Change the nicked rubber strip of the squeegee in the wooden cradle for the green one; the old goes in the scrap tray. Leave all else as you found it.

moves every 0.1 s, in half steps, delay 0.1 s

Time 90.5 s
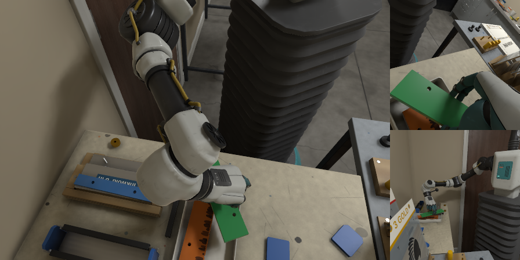C555 R508633302500600500596500527048t515515624i524577625m507578624r490542556l478542551e474574370

B495493424
B495493430
B496494437
B497494444
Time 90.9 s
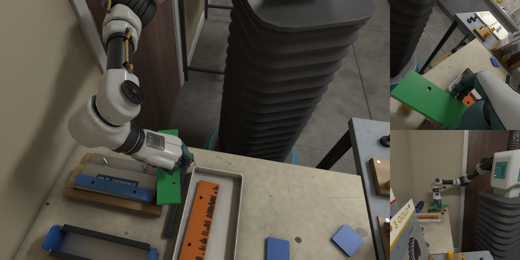C555 R479633322500600500600500504048t515515624i524577625m507578624r490542556l478542551e461574395

B498495452
B498496462
B499498473
B499499484
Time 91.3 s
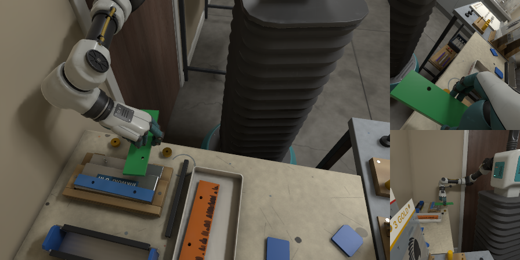C555 R462633338500600500599500490048t515515624i524577625m507578624r490542556l478542551e456574413

hold
hold
hold
hold
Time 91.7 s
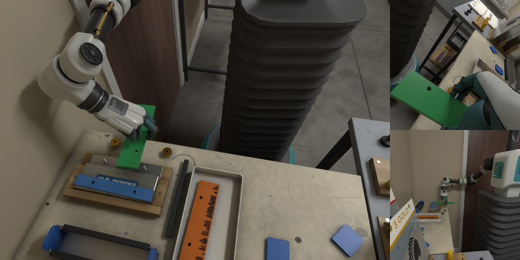C555 R460633341500600500599500487048t515515624i524577625m507578624r490542556l478542551e455574416

hold
hold
R502496490500518500500
R502496478500536500500t504522496m499492499r500501500
